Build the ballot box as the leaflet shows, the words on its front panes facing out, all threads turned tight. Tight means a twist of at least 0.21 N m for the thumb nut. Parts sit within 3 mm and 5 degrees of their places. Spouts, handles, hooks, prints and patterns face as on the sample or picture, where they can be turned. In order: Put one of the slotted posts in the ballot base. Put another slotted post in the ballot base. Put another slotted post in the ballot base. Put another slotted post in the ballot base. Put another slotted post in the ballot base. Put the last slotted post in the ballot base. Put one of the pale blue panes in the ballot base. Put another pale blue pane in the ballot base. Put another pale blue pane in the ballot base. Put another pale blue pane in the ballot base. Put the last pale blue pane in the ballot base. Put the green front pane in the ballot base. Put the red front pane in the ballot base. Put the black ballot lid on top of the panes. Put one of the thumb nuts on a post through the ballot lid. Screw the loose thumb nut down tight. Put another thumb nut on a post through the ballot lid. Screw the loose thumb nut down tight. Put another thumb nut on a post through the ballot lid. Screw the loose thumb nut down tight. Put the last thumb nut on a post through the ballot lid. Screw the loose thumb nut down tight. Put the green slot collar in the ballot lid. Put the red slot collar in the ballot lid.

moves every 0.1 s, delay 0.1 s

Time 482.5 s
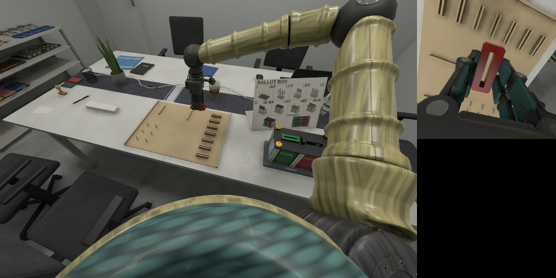C551 R493621404500600501482501402031e599527362 E485551

R552501480499501500500e551503477
R552501480499501499500e550505475
R552501481499502499500e549508473
R552500481e548510471
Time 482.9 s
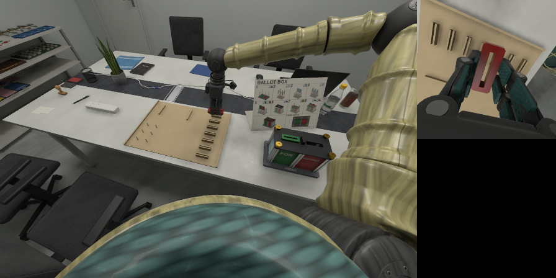C551 R515621396499600501480500402031e622529351 E485551

R552501481e549512468
R552500481500501499500e548514465
R552501480500502499500e547519463
R551501480e546523461
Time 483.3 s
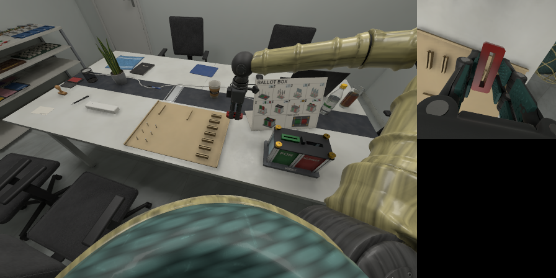C551 R538621387499600501478501402031e643536335 E485551

R552501481499501499500e544527459
R552500481499501499500e542531456
R552501480499502499500e540536454
R551500481e537541453
